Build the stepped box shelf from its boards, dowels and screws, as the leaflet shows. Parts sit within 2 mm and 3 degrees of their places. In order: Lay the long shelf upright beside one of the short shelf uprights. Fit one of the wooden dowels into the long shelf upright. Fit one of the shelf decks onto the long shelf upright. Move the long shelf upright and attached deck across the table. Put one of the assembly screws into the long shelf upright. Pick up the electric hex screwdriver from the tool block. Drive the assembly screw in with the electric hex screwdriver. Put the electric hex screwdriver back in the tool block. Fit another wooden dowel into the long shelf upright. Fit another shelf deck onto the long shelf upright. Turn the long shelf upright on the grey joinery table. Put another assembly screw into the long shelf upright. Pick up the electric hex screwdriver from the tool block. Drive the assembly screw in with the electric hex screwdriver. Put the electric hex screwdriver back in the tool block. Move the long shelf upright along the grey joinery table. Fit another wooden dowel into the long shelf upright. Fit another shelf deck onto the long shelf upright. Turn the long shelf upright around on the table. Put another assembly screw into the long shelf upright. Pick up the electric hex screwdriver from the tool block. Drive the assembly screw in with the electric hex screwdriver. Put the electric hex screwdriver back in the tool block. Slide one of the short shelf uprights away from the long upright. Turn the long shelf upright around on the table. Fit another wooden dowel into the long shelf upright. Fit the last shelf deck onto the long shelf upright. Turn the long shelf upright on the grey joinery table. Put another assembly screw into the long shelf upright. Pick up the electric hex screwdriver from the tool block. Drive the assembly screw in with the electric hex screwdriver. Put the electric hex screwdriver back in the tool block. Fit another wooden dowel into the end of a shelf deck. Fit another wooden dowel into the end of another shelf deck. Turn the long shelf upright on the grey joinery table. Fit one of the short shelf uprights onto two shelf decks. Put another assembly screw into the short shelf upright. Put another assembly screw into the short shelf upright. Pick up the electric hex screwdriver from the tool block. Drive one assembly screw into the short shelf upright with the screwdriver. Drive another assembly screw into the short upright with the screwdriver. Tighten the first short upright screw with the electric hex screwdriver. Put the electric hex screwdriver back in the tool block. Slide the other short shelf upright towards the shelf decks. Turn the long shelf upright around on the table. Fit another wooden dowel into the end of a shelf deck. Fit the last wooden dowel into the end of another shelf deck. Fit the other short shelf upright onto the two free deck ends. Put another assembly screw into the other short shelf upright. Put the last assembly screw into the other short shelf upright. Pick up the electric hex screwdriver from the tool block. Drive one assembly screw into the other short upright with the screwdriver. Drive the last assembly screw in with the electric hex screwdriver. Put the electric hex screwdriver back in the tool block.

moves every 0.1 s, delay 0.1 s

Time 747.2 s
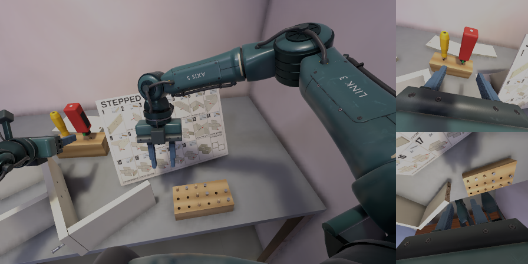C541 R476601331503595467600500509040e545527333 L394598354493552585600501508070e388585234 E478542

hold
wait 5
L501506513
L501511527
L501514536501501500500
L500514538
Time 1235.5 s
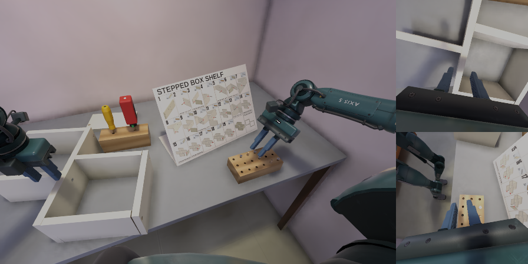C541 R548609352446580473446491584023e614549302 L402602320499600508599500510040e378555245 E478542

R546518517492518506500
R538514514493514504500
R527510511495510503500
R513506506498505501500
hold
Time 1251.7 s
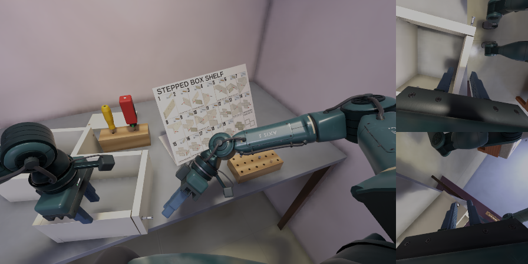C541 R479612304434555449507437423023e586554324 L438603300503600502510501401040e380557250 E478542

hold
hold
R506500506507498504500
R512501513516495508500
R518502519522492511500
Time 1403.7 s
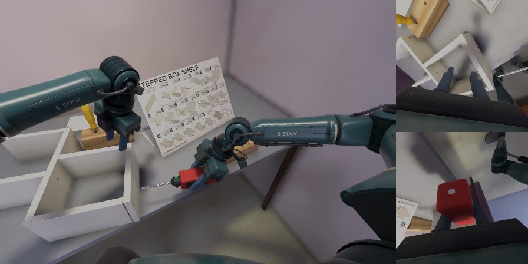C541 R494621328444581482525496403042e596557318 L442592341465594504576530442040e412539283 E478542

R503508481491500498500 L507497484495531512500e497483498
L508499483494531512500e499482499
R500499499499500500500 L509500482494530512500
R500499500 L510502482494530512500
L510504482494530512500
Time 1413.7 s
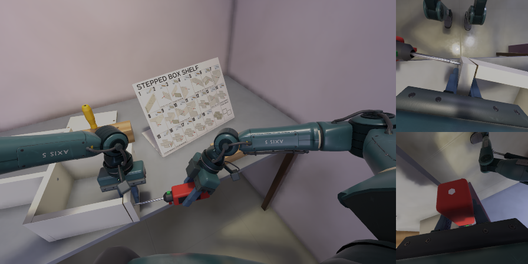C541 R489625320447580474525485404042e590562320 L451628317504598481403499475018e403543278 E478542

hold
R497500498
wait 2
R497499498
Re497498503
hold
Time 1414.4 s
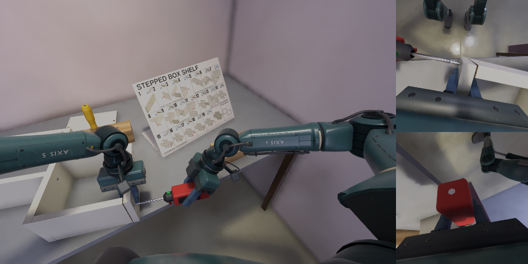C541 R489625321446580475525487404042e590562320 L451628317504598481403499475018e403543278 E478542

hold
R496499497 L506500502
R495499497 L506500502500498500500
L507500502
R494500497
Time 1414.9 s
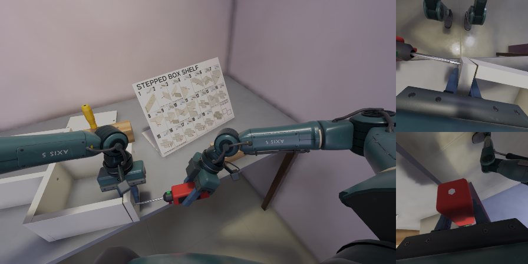C541 R489625321446581475525487404042e590561320 L451628317504598481403499475018e403543278 E478542

R493500497
hold
L508500502
R494499496
hold
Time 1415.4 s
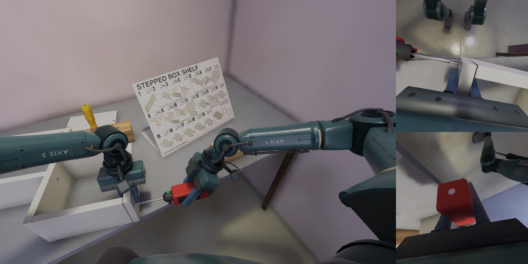C541 R488625321446581475526487404042e590561320 L451628317504598481403499475018e403543278 E478542

hold
hold
hold
hold
hold
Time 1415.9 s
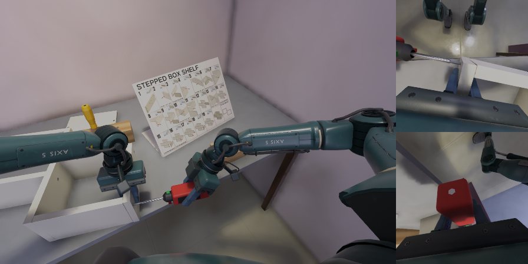C541 R489625321446581475526488404042e590561320 L451628317504598481403499475018e403543278 E478542

hold
hold
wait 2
R494500496
hold
hold
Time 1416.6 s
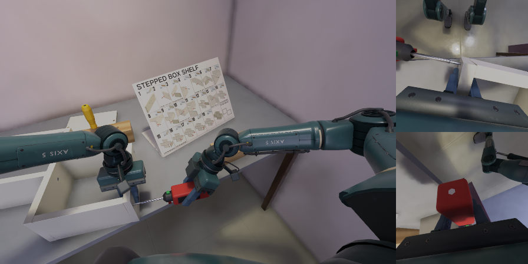C541 R488625321446581476526489404042e590561320 L451628317504598481403499475018e403543278 E478542

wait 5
R496499496 L506500501500499500500
R497499496 L504500501
R499500497 L502500500500500500500
R500500498 L500500500500501500500
R501499498496500500500
R501499498498500500500
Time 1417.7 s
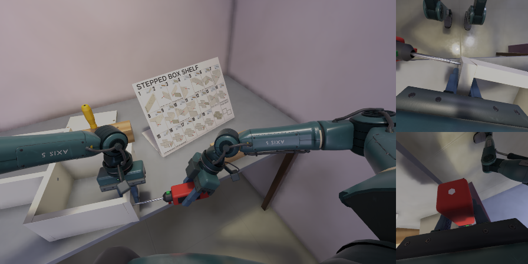C541 R488625321446581476525489404042e590561320 L451628317504598481403499475018e403542277 E478542

R501499498499500501500
R501499499501500501500
R503499500
R505499501
R506499501
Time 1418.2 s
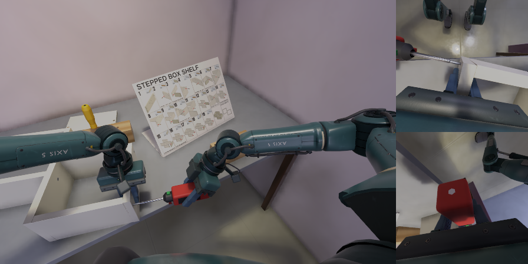C541 R489625320445581478525490404042e591561319 L451628317504598481403499475018e403542277 E478542

R505499501
R505499501
R505499501
hold
hold
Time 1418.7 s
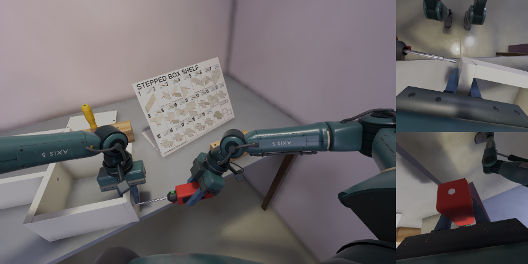C541 R492625321445581477525490404042e593560318 L451628317504598481403499475018e403542278 E478542

R501500500
hold
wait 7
R508494502 L500500500500501500522
R515488504
R516476505
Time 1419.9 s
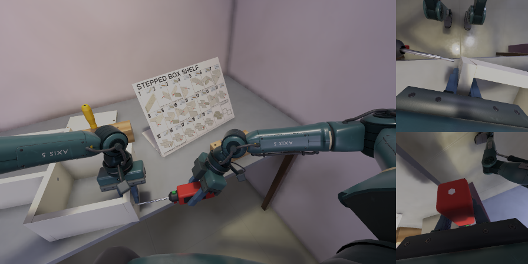C541 R493624321445581478525490404042e595559317 L451628317504598481403499475019e403542277 E478542

R512468503
R507469502
R505478501 L500498499
R502487501 L500485500e500488501
L500469500
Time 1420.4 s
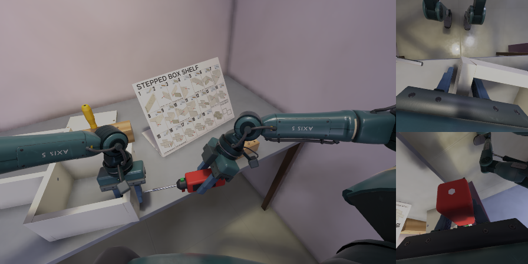C541 R499611323445581478525491404042e601553315 L451628317504598481403499476040e403542277 E478542

R500499500 L500455500
L500449499
L500454500
L500467499
L500483500
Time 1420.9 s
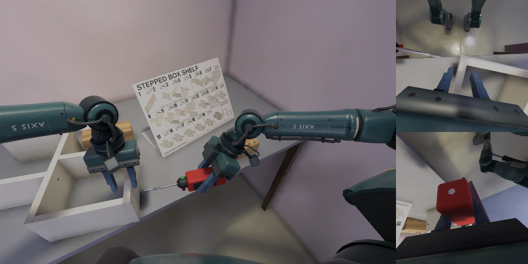C541 R499611323445581477525490404042e601553314 L451608317504598482403499476040e400530275 E478542

L500494500
hold
hold
hold
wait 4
R506489506
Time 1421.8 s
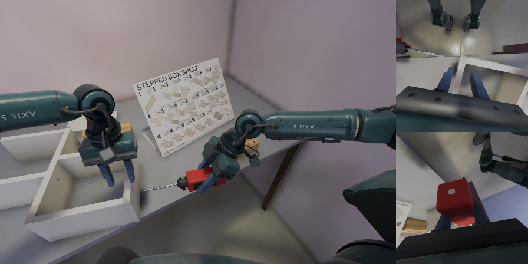C541 R500611323445581478525490404042e601553314 L451602317504598481403499476040e400528275 E478542

R512478514
R514470525
R512469531
R509472527
R508478517
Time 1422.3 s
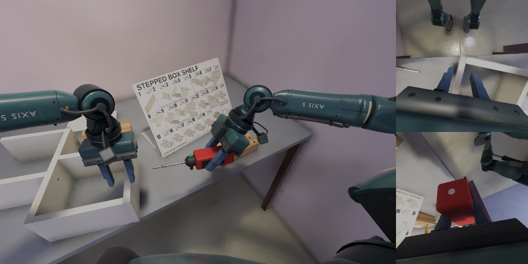C541 R505598334445580477525490404042e604549313 L451602317504598481403499476040e400528275 E478542

R505487508
hold
hold
hold
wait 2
B499500503
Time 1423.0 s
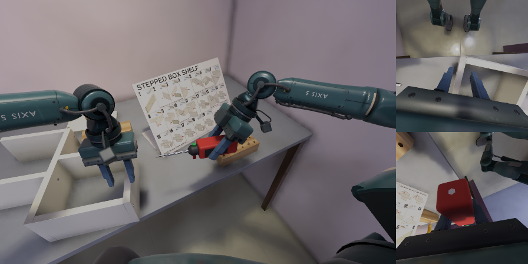C541 R507594337445581477525490404042e604547314 L451602317504598481403499476040e400528275 E478542

B498500512
B495499526
B492498539
B489498551
B488497560
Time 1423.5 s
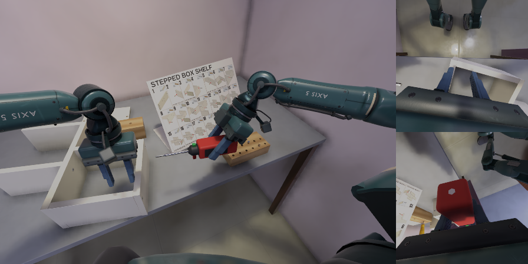C541 R507594337445580477526490404042e605547312 L451602317504598481403499476040e400528277 E478542

B486497568
B485496573
B485496575
B486496575
B486496572
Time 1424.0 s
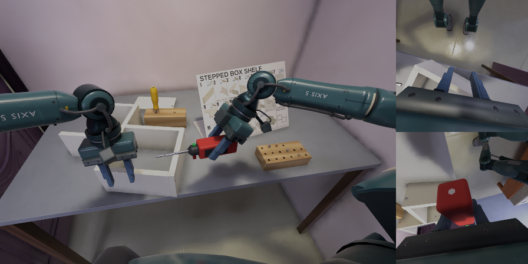C541 R507594337445581477526490404042e604547314 L451602317504598481403499476040e400528275 E478542

B487497566
B488497558
B490498549
B493498537
B495499524
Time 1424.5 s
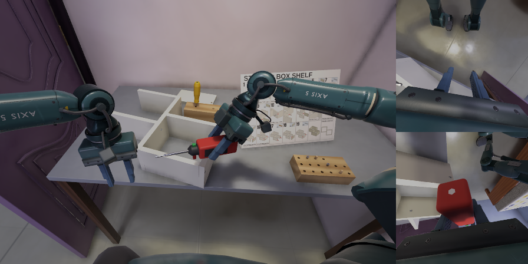C541 R507594337445581477526490404042e605547313 L451602317504598481403499476040e400528277 E478542

hold
hold
hold
hold
hold
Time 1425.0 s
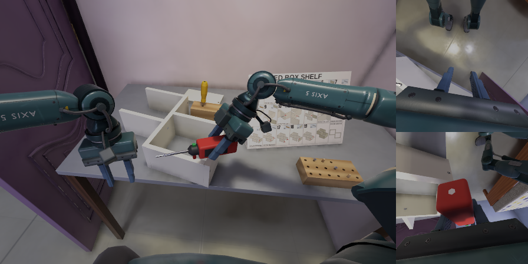C541 R507594337445581477525490404042e604547314 L451602317504598481403499476040e400528275 E478542

R495494505506495497500
R489489512512490494500
R483484519517486491500
R481483524521484489500
R480482528523483488500
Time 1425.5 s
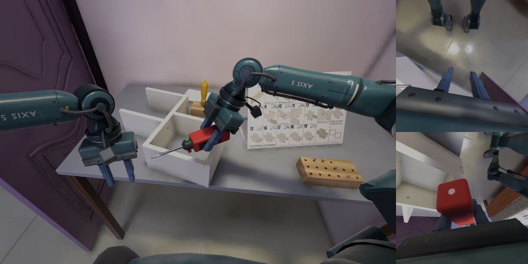C541 R502589343457589486541506409042e597546319 L451602317504598481403499476040e400528275 E478542

R480483531523482487500
R481483534523482487500
R481484536523482488500
R482485537524482488500
R483486538524483488500e471482508
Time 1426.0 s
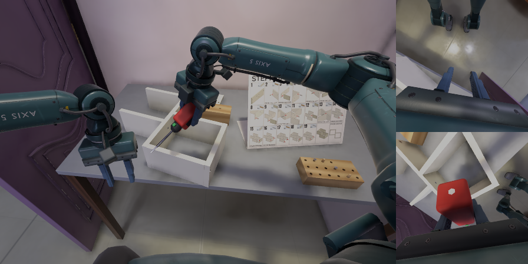C541 R492581359477596513569525432042e577539330 L451602317504598481403499476040e400528275 E478542

R483486540523483488500
R484486541523482488500
R487488540524482488500
R489489540524482488500
R490489540523482487500
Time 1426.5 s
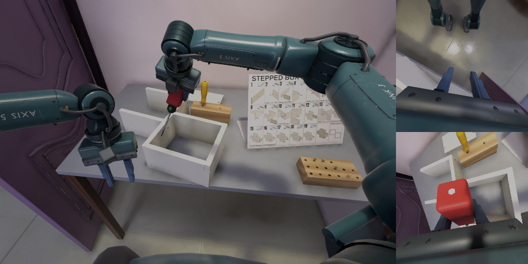C541 R482574382489585552593527476042e562532333 L451602317504598481403499476040e400528275 E478542

R492489539523482487500
R496491537523482488500
R498492534522482489500
R500494527518486491500
R501496519513490493500e503500500
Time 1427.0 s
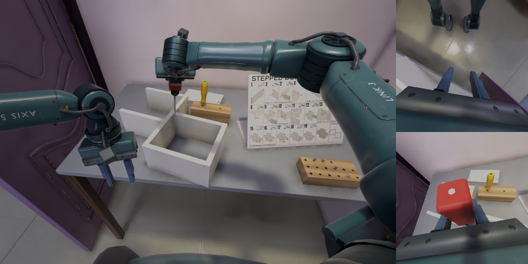C541 R479569402484560578599507515042e559531333 L451602317504598481403499476040e400528275 E478542

R501498510507494496500e502499500
Re501498500
hold
hold
hold
hold
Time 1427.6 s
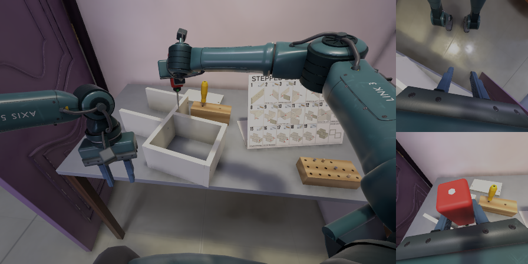C541 R479568406481554582598501522042e560531333 L451602317504598481403499476040e400528275 E478542

R501499500
hold
R501499500
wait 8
R513503507500504500500
R527508515500508500500
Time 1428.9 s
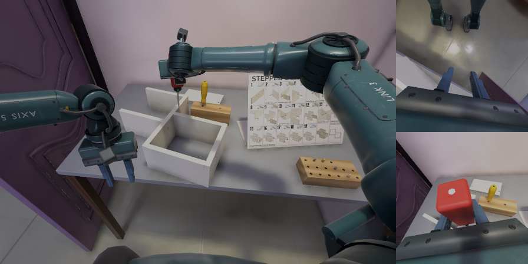C541 R479568406481554582598501522042e560531333 L451602317504598481403499476040e400528275 E478542

R540513522499511499500
R547515525499513499500
R551516527499514499500e509505499
R550516527499515499500
R550515527499515499500
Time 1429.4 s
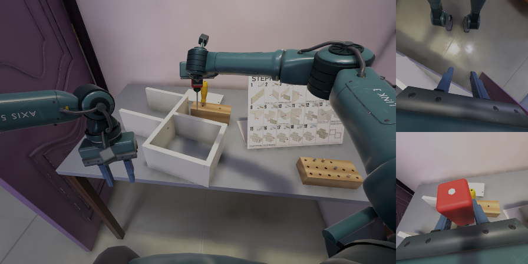C541 R498574417497555583600500504042e565534333 L451602317504598481403499476040e400528275 E478542

R548516525499514499500
R540514524499511499500
R529512523500508499500
R516509522500504500500
R508507520
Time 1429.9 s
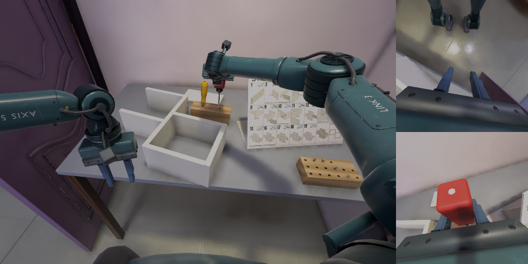C541 R523584432519557580598498478042e563540333 L451602317504598481403499476040e400528275 E478542

R502503512
R499500504
hold
hold
hold
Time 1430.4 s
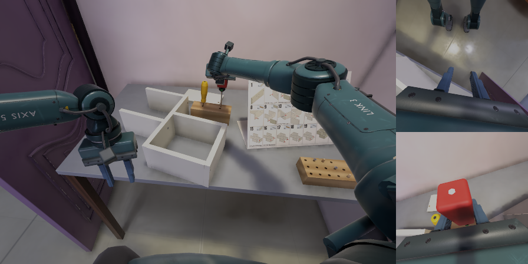C541 R526586438519557580597498478042e558542334 L451602317504598481403499476040e400528275 E478542

hold
hold
R498498499
hold
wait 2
R501503500
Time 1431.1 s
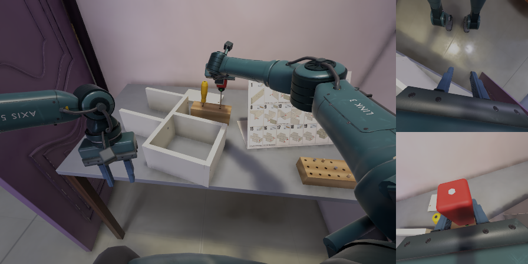C541 R525586438519557580597498478042e558542334 L451602317504598481403499476040e400528275 E478542

R502507500
R502510500
R501509500
hold
hold
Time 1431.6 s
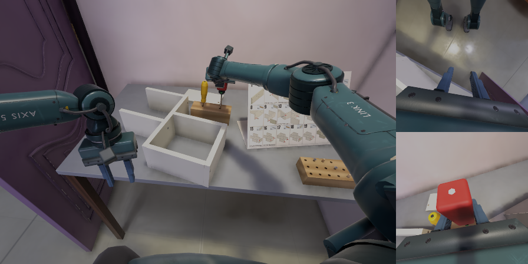C541 R526589438519557580597498478042e558544334 L451602317504598481403499476040e400528275 E478542

R500502500
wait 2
R500502499
R499502497
R499502496
R498502496
